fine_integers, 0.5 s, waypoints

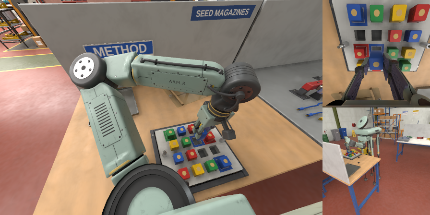R 417 -224 113, 9 0 -100, -3 100 0, 33. Base. Camera 233 -17 497, 66 -14 -74, -21 -98 0
41710,-22395,11263,-408,30529,23,3333,0,0,0

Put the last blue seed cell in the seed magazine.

41648,-22401,6229,-402,30522,19,2735,54,-43,1
